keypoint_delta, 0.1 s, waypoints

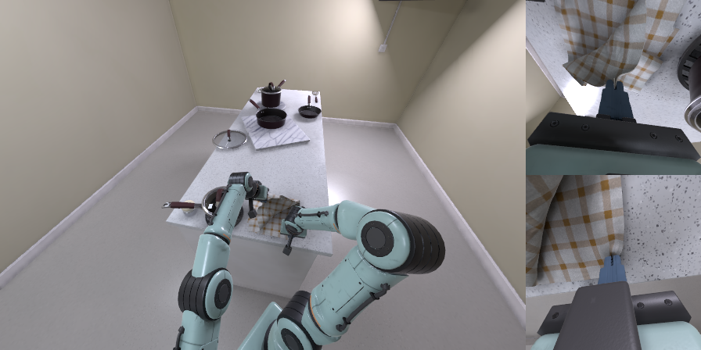R 122 706 366, 5 96 26, 98 0 -19, 2. L 3 605 477, 33 87 37, -93 25 25, 2. Camera 1623, 0 69 72, 100 0 0

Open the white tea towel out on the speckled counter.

R500497502495500499504500498 L499500500497501501505499499
